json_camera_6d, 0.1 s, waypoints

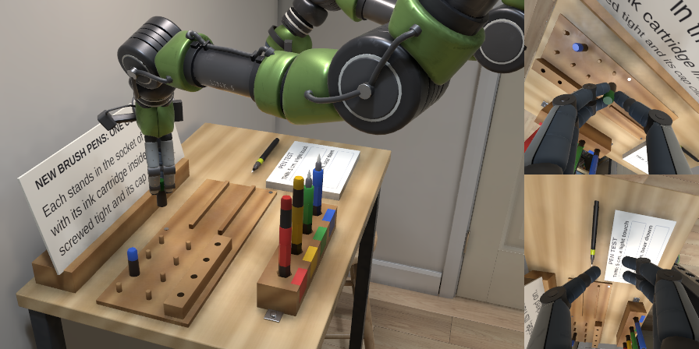R 51 -152 1231, -1 88 47, 100 5 -7, 30, tips 0 -24 145, 12 23 147, -12 23 146. L -163 12 970, 1 92 40, -26 -39 89, 4, tips 0 11 144, 12 -11 146, -12 -11 147. Base. Camera 585, 1 -88 -47
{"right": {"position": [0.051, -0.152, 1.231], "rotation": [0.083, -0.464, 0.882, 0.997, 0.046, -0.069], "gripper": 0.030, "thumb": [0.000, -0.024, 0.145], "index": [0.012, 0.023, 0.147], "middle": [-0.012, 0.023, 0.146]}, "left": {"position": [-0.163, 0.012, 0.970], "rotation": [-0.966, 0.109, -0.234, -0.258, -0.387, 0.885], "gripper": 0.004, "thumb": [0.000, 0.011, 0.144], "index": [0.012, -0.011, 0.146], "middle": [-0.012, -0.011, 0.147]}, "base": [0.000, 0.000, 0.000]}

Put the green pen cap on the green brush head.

{"right": {"position": [0.051, -0.152, 1.230], "rotation": [0.076, -0.472, 0.878, 0.997, 0.051, -0.059], "gripper": 0.030, "thumb": [0.000, -0.024, 0.145], "index": [0.012, 0.023, 0.147], "middle": [-0.012, 0.023, 0.146]}, "left": {"position": [-0.140, -0.010, 0.956], "rotation": [-0.963, 0.122, -0.240, -0.269, -0.374, 0.888], "gripper": 0.000, "thumb": [0.000, -0.005, 0.136], "index": [0.012, 0.003, 0.139], "middle": [-0.012, 0.004, 0.140]}, "base": [-0.001, 0.000, 0.000]}
